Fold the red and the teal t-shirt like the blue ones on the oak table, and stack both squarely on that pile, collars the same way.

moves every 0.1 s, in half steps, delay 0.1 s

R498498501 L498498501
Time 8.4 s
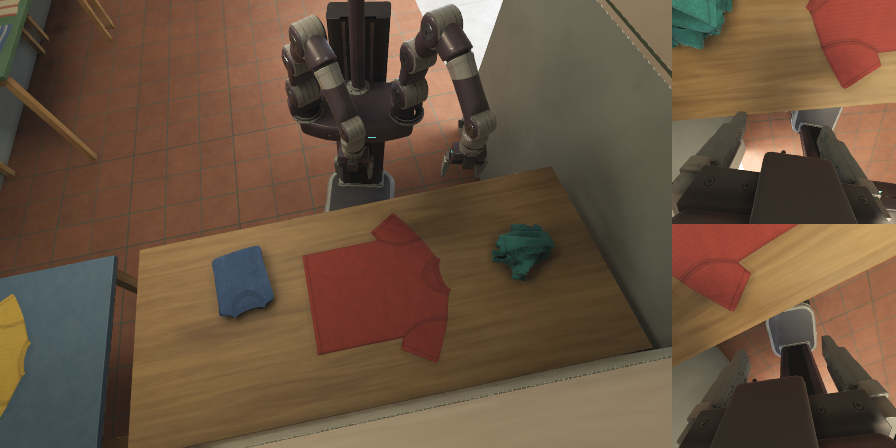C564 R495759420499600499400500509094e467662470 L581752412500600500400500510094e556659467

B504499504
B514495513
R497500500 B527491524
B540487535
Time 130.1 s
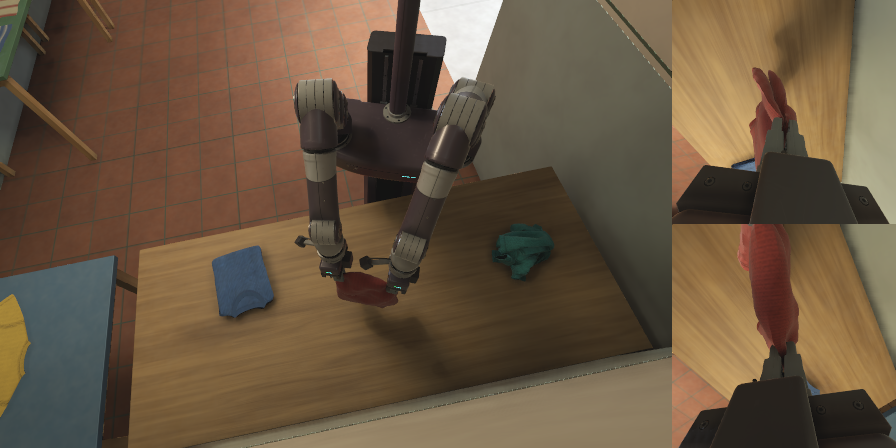C564 R483739324507598484478485403008e479637386 L519741316489599487478485404007e550641373

B499490505
B498484508
B498477510
B498471513
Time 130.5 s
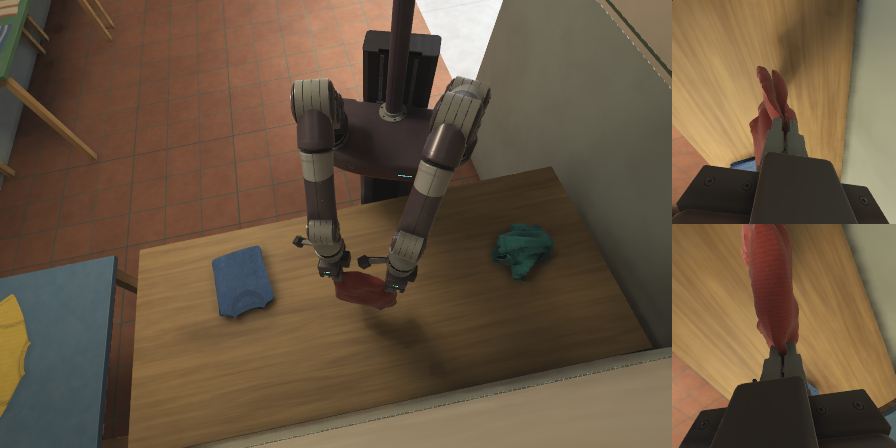C564 R481739325507598484480485403008e476637387 L517741317489599487480485403007e547641374

B497465516
B497460518
B497455521
B496450523
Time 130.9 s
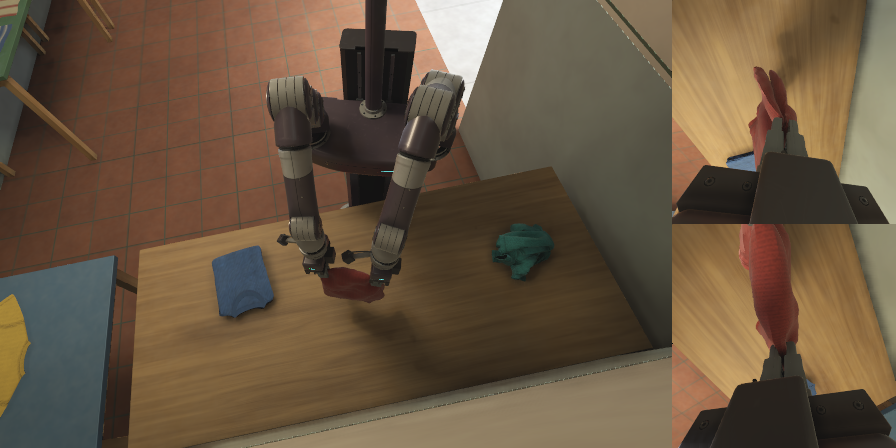C564 R472739327508598484484485402008e464637389 L509741321490599487484485402007e535641380

B496445525
B496441527
B496438529
B495434530
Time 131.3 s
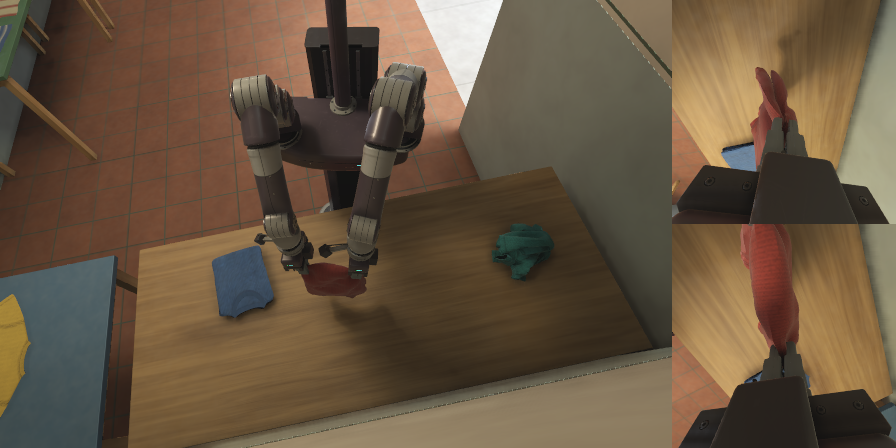C564 R456739330509598485493485401008e446637390 L493741327491599486493485401007e517641387

B495432531
B496431532
B496430533
B495429533
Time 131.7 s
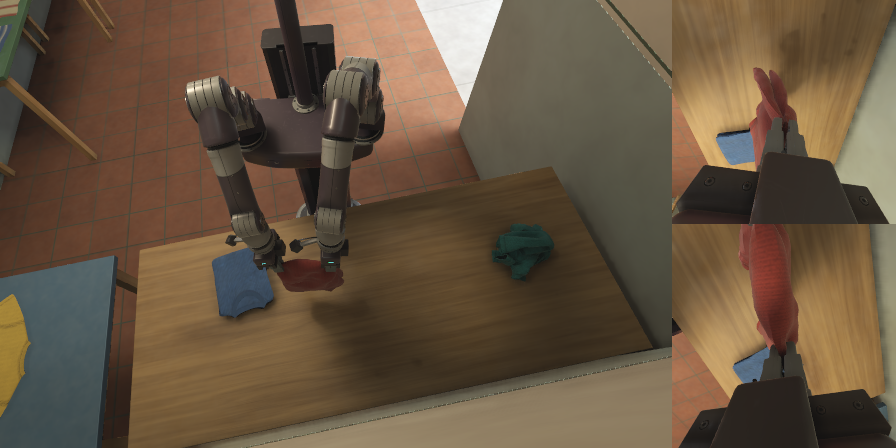C564 R440739331511598486501485401008e422637391 L477741332492599485501485401007e494641394

B495429532
B495429532
B496431532
B496432531
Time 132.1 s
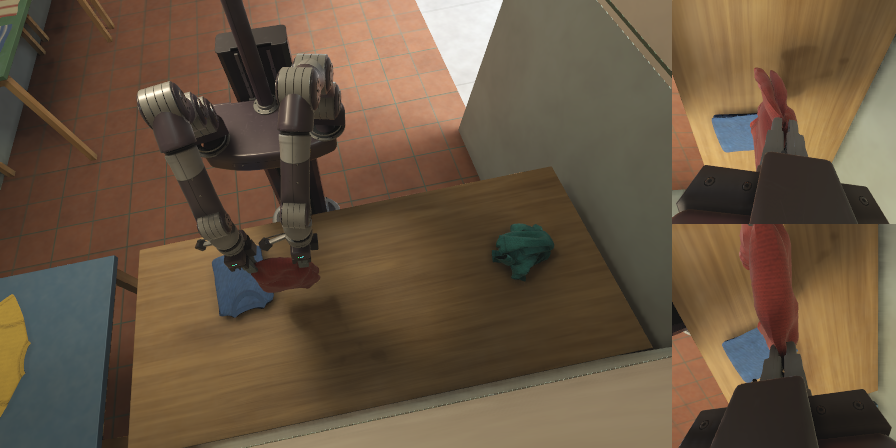C564 R421739331512598487511485402008e397637389 L458741335494599484511485402007e468641399

B496435530
B496438529
R502498503 B496441527
B496445525
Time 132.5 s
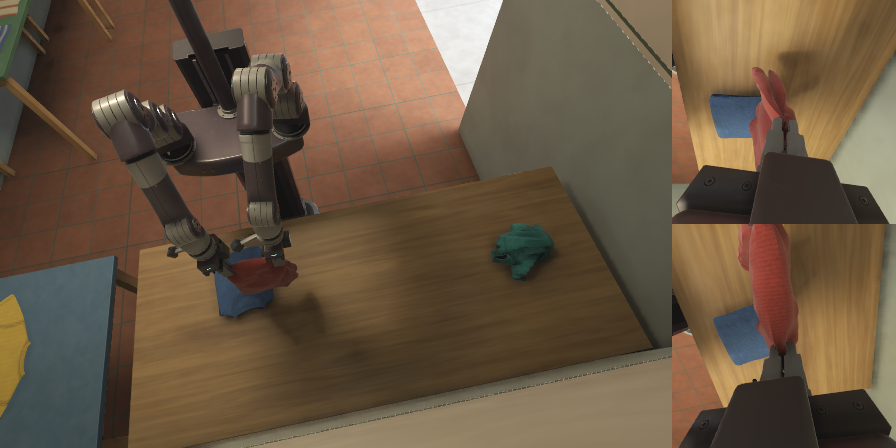C564 R403739329513598488521485403008e375637384 L440741337495599484520485403007e444641401

B496450523
B496454521
B497459519
B497465516
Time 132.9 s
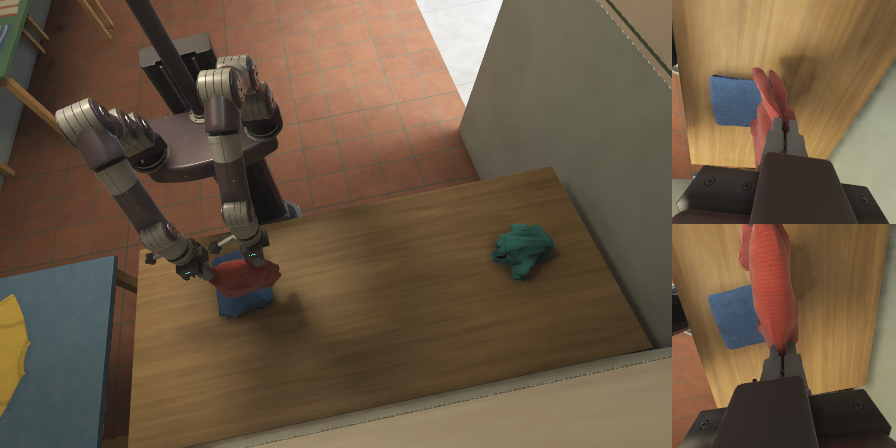C564 R390739327514598489528485405008e357637380 L425741337497599484527485405007e425641402

B498472513
B498477511
B498483508
B499490505
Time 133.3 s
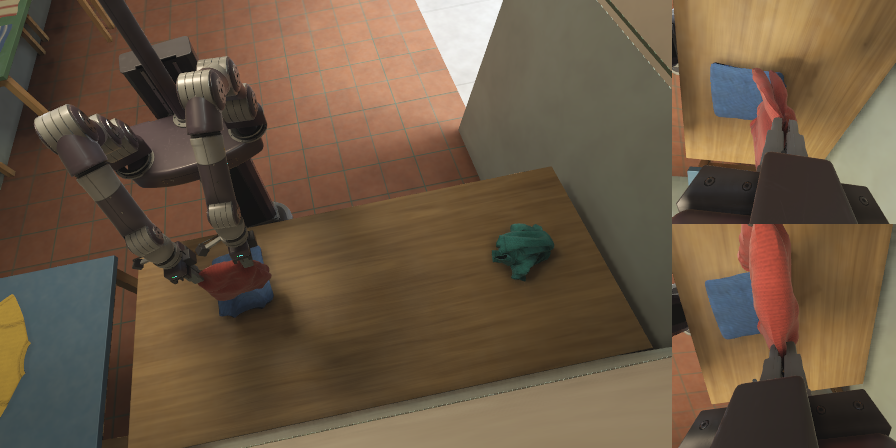C564 R382739325515598490532485406008e347637376 L417741337497599484531485406007e414641401

hold
hold
hold
hold
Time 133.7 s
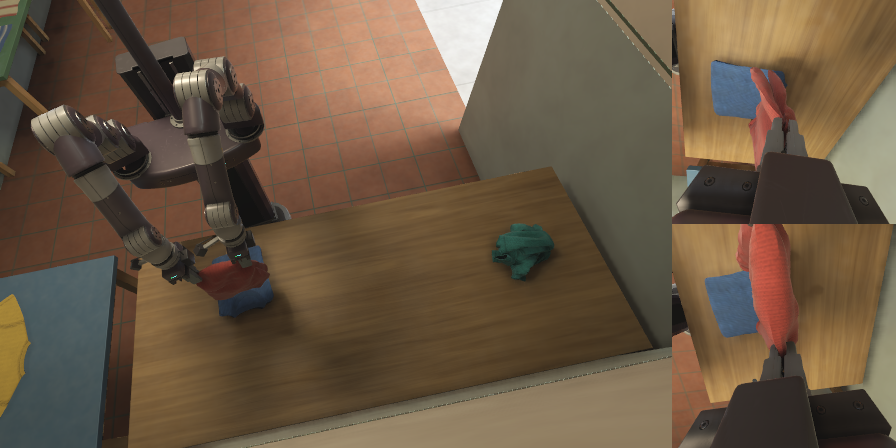C564 R381739325515598490533485407008e345637376 L416741337497599484532485407007e412641401

hold
hold
hold
hold
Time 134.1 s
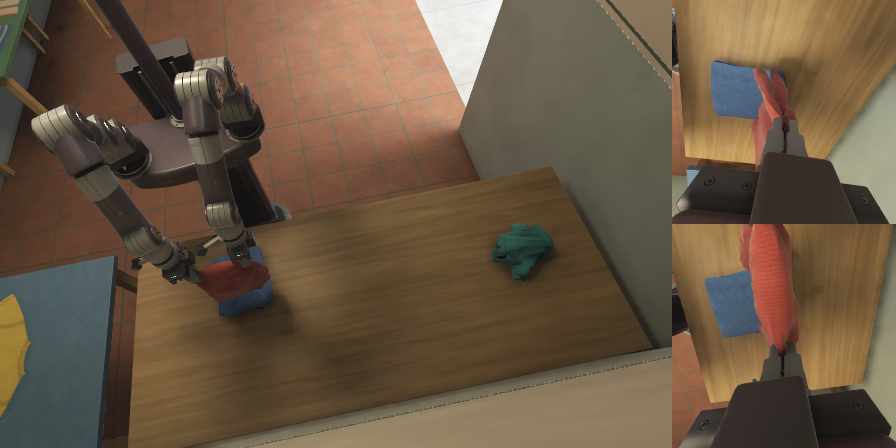C564 R381739325515598490533485407008e345637376 L416741337497599484532485407007e412641401

hold
hold
hold
hold
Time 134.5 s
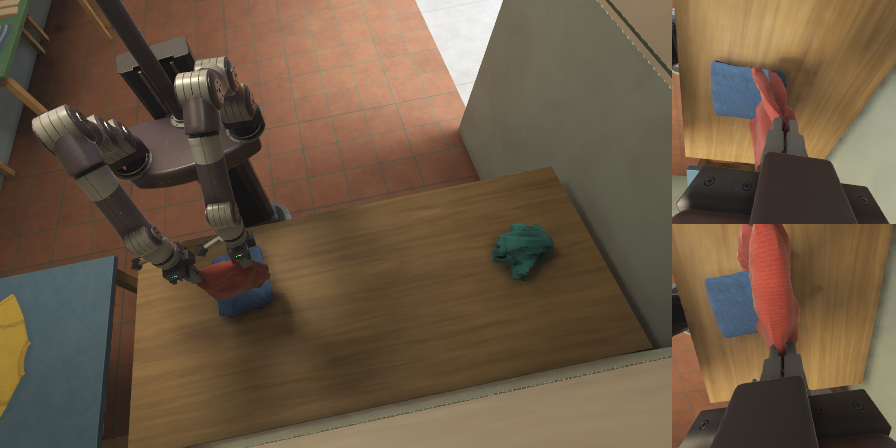C564 R381739325515598490533485407008e345637376 L416741337497599484532485407007e412641401

hold
hold
hold
hold
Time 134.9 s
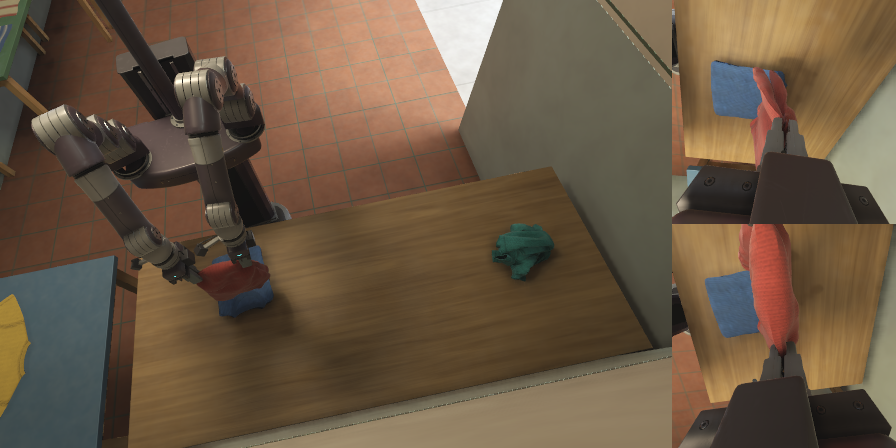C564 R381739325515598490533485407008e345637376 L416741337497599484532485407007e412641401

hold
hold
R502504486 L502504486
R503512469497500500500 L503512469497500500500
R504516463496502498500 L504514461
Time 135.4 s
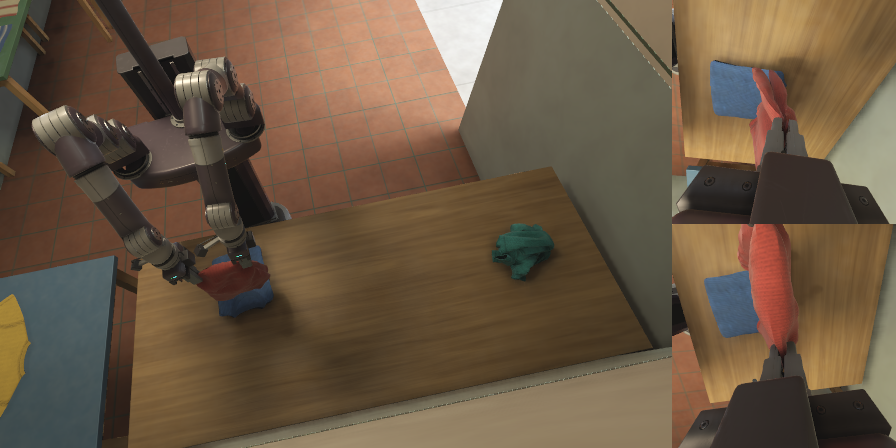C564 R381740324515598490533485407008e346638374 L416741336497599484532485407007e412642400

R504514463496502498500 L504514461496502498500
R504512466 L504512463
R503512469497500500500 L504512466497500500500
R504512466494502499500 L504512466494500499500
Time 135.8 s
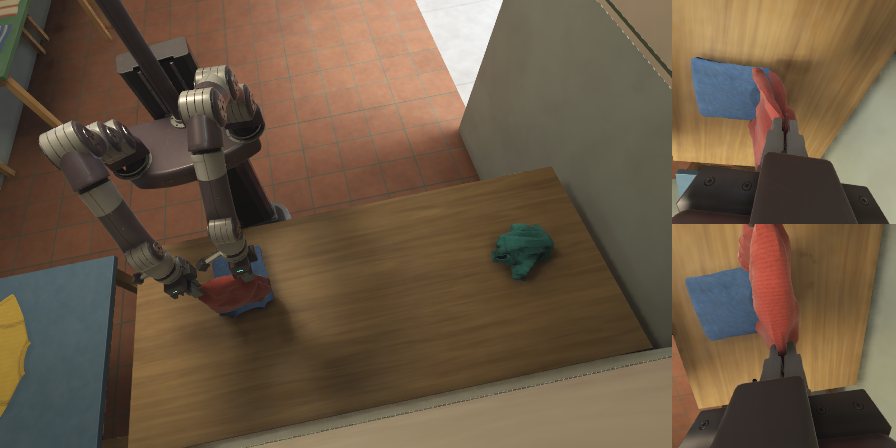C564 R382744315515598488532484407008e347643369 L417745326498598482531483406007e413647394

R505514465 L504512463
R504514466496502498500 L504514463
R503514469 L504514466497502500500
R501516482496500498500 L502516480494502499500
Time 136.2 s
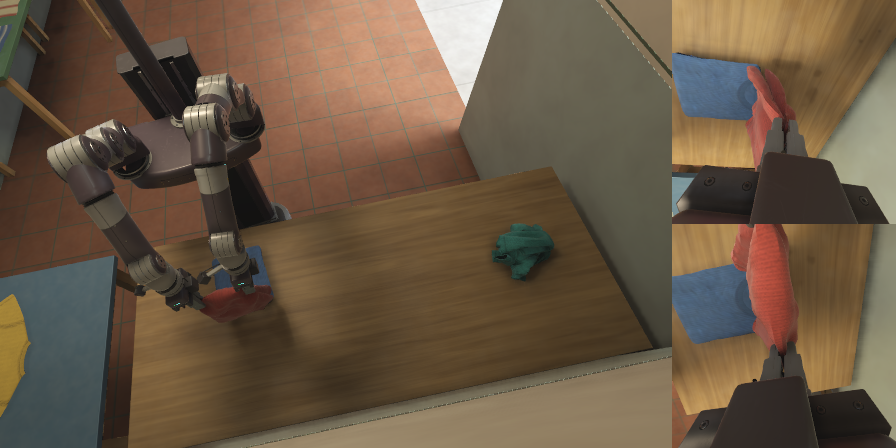C564 R383747308515598485530481407008e348649364 L418748319498598480531482407007e414654388

R499520498494500499500 L500520497493500498500
R498520507494500499500 L499522506
R498520507494500499500 L498520507494498499500
R498522504496500498500 L498522504494498499500
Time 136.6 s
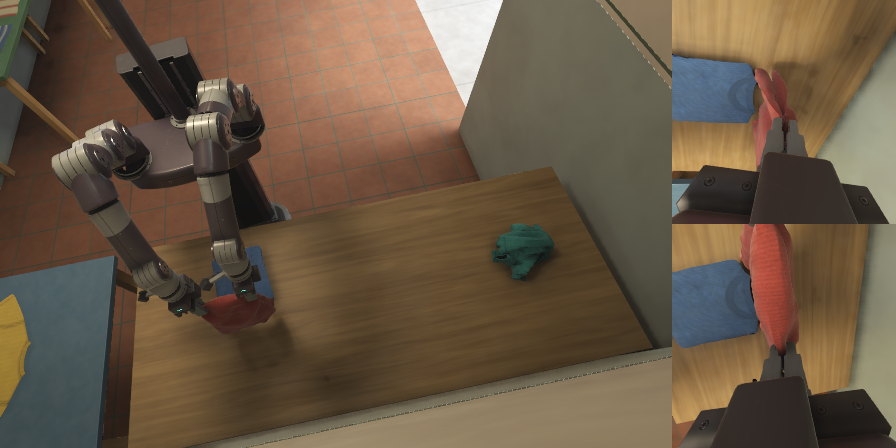C564 R383751304516597483530479407008e349651362 L419753315499597477530479407007e414657386

R498524504496500498500 L498522504496500498500
R494516515496500498500 L494516515496500498500
R491506527 L491508527
R489502534497500500500 L489502534497500500500
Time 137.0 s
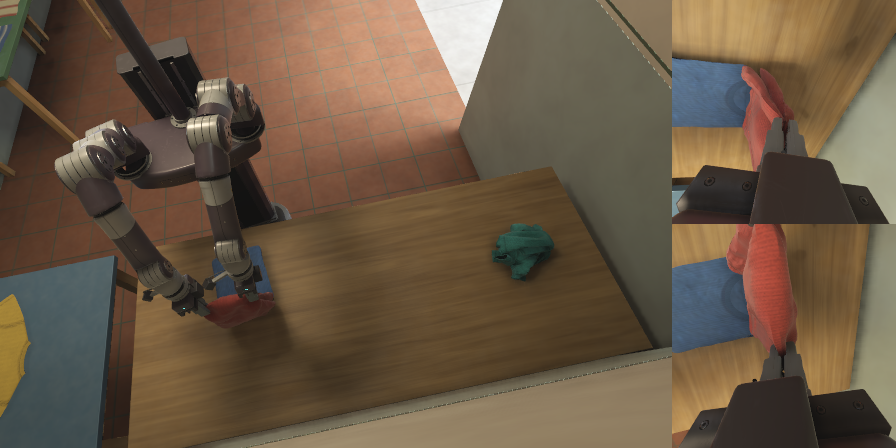C564 R383757306517596479529475408008e350652362 L418758317500597474530475408007e413658386

R489504534497500500500 L489502534496500498500
R489504532497498500500 L489506532
R488506530 L488508530
R488506530497500500500 L490506529497500500500
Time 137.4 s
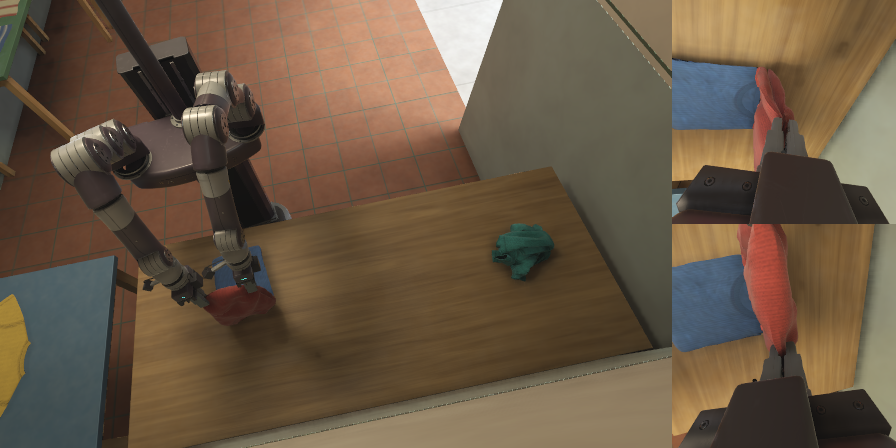C564 R381758313518596477530473408008e349649365 L416760324501596472530473408007e412654390

R489508532 L489506532
R491506533 L491508533
R488508533 L491510533
R488508530497500500500 L489508532499500498500
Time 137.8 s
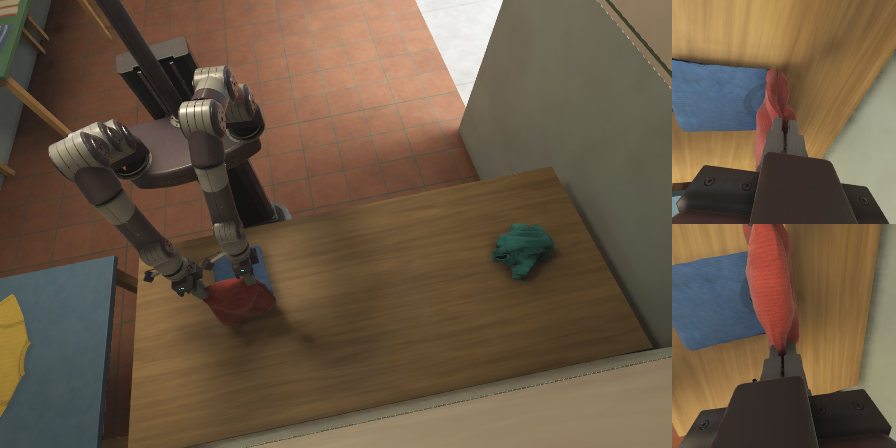C564 R379760318518595476529472409008e349647367 L414761330501596471529472409007e411652392

R491508530 L489508532
R491510530499500498500 L488510530497500500500
R489514532496500498500 L489516532496498498500
R488516533 L491516530496498498500
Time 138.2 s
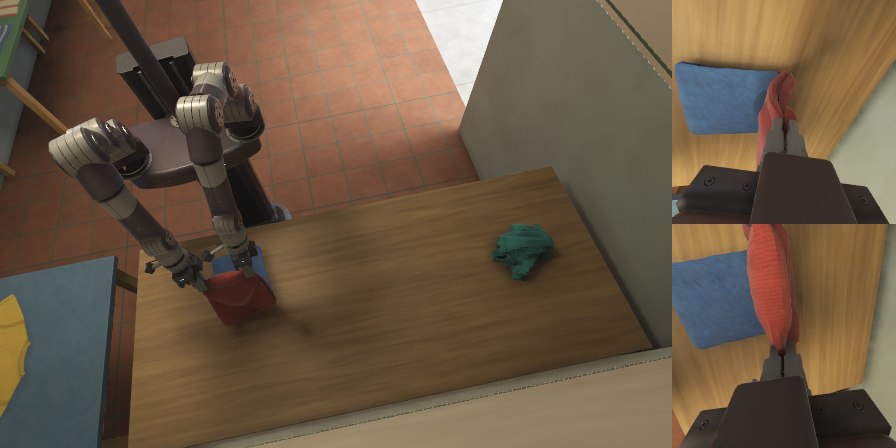C564 R377763326518595475529470409008e350646368 L411764337501595469529470409007e409651395

R485518535496498495500 L489516532494500499500
R484520538496498498500 L488516533494500499500
R484520538497500500500 L489514532496500498500
R490514523 L495510519
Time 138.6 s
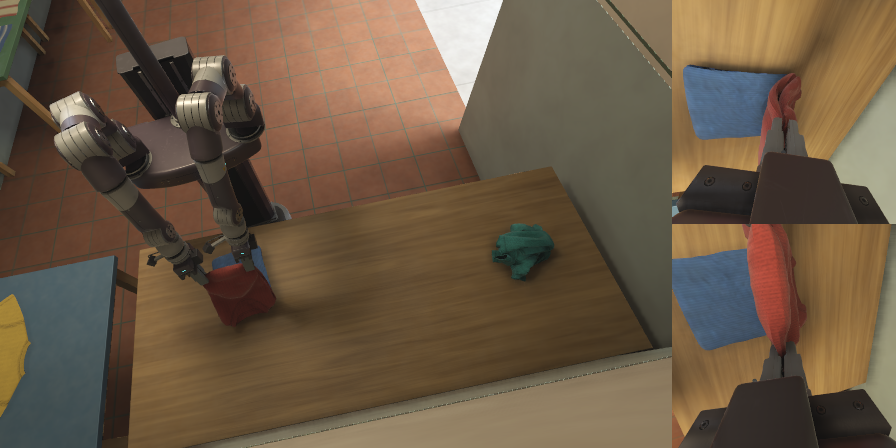C564 R375766332520594471529466410008e346651377 L409768344502594466529467410007e408653399

hold
hold
hold
R498498504
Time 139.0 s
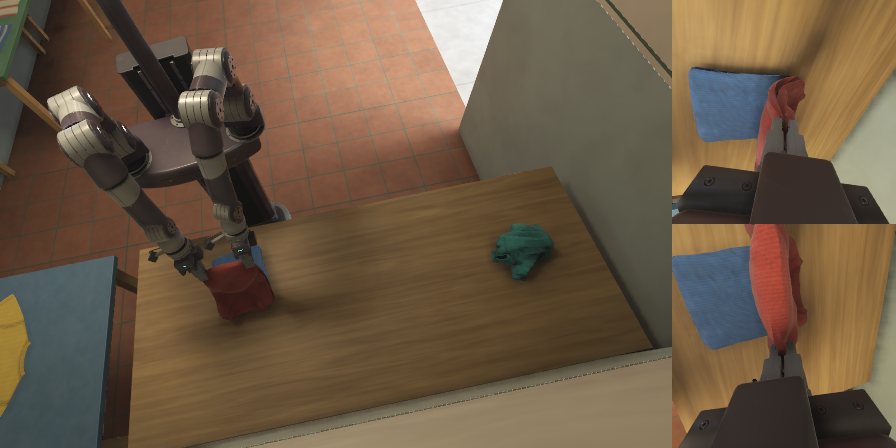C564 R374768335519594471529466410008e345653379 L409770346502594465529466410007e407655402

hold
L499498506
L499498506
hold
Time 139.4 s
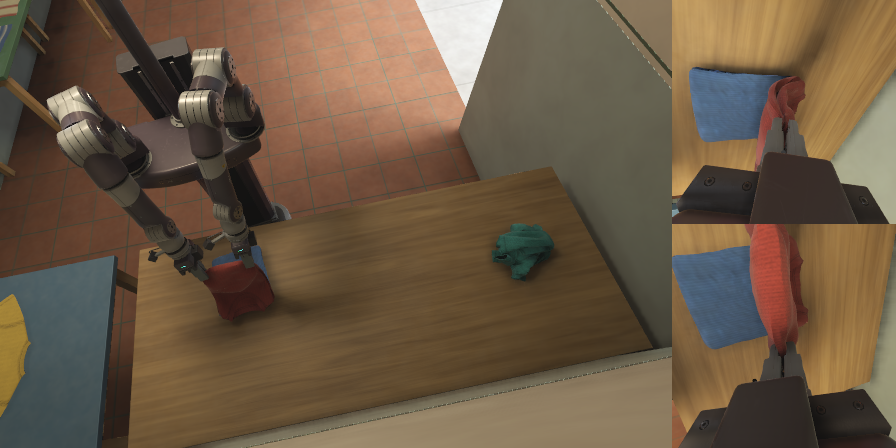C564 R373768335519594471529466410008e344653380 L409770347502594465529466410007e407655402

hold
hold
hold
hold
hold
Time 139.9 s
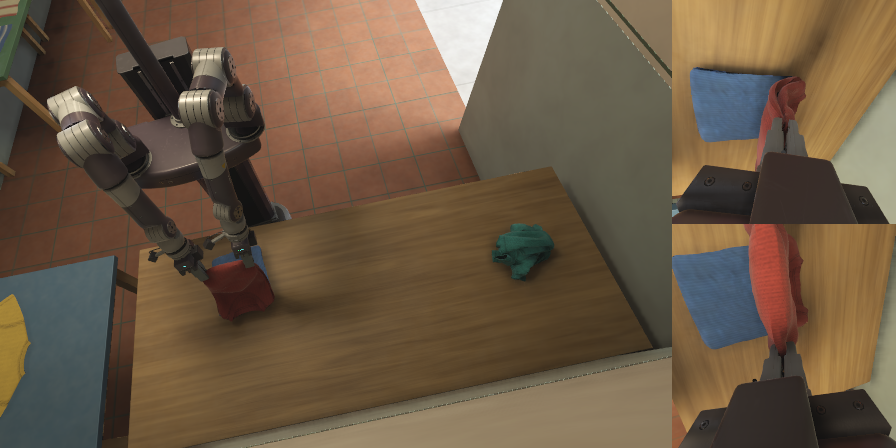C564 R373768335519594471529466410008e345653380 L409770347502594465529466410007e407655403

hold
R496510514493500498500 L494510512493500501500
R490522526489500496500 L490522526488502502500
R486526534489500496500 L486524534487504503500
R486526534489498496500 L485524532485504504500
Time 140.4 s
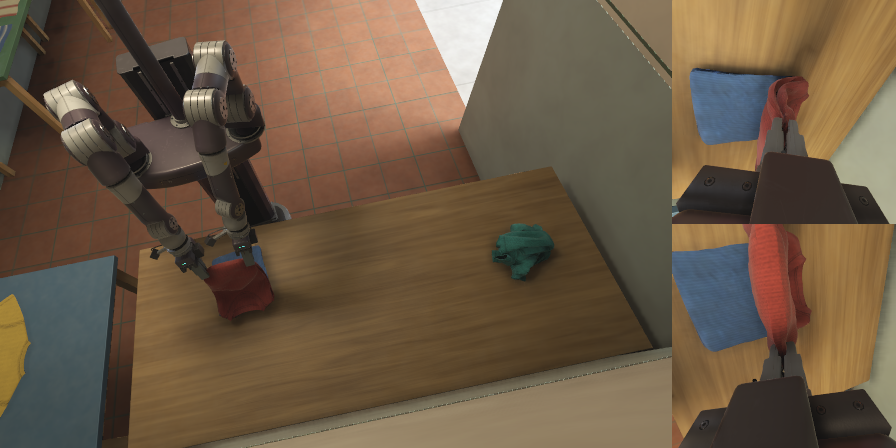C564 R372772338521592466528461412008e342657385 L407773350501592461528462412007e407659408

R487526528489498496500 L485528530488504504500e497528531
R488526527490500498500e495520517 L487528528490502503500e500514503
R488526527490500498500e508512504 L491528527488502502500e499510496
R488526527490500498500e511514501 L491528527487504503500e498512488
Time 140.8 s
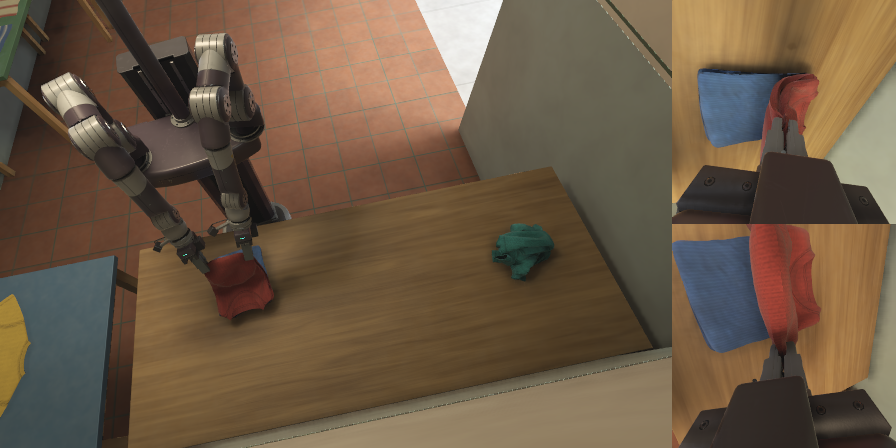C564 R370777345523588459527454416008e338664392 L405779356498588452527454415007e407665415

R487528528490500498500e515518496 L490530529488502502500e496516483
R488526527492500496500e518518491 L491528527492500499500e492518481
R490528526493500498500e518522491 L492530525493500498500e492522483
R492530525493500498500e522526490 L490530523493500498500e491526479
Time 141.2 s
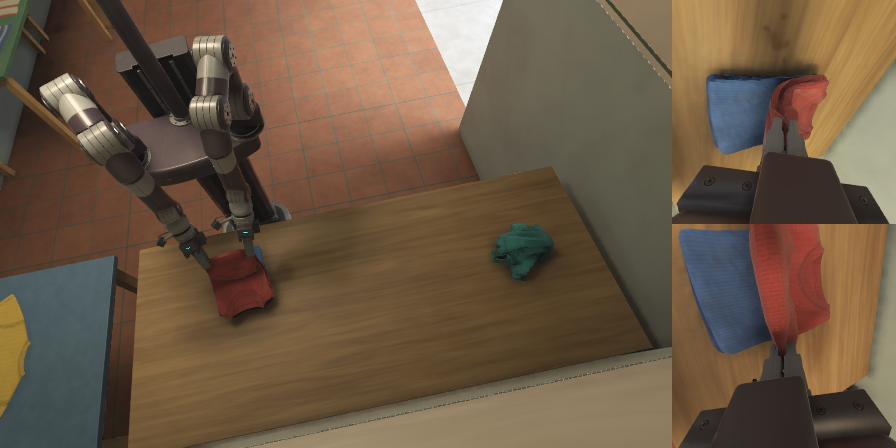C564 R368783350525585454526448418008e342667391 L403785362497584446526449418007e406669412

R490530523493500498500e522528492 L492530525493500498500e489526480
R490528523493500498500e522530492 L492530525493500498500e488530479
R492528525493500498500e525532493 L492530525494500499500e487532480
R492528525493500498500e528534493 L490528523494500499500e487534477
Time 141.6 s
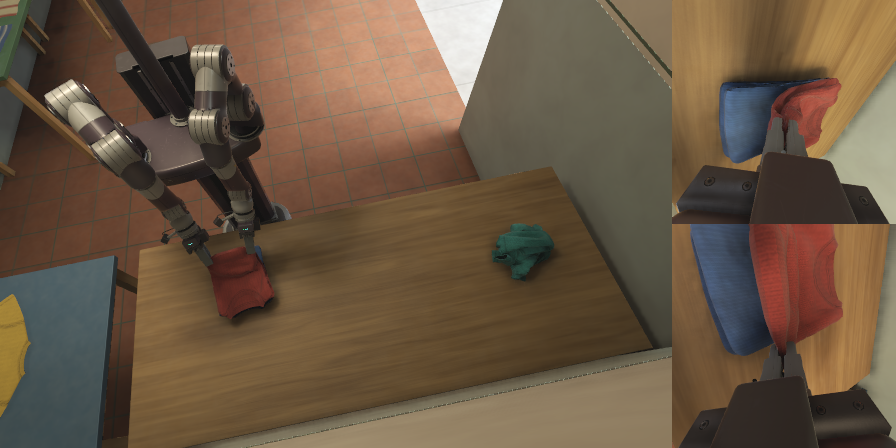C564 R366791356526582450525444421008e347674389 L401793367498581442525444421007e403675408

R492526519e525532493 L492526519494500499500e485534478
R494524515497500500500 L494526515496500498500
R496522514497500500500 L496524514496500498500
R494520515496500498500e516530497 L494522515e490530488
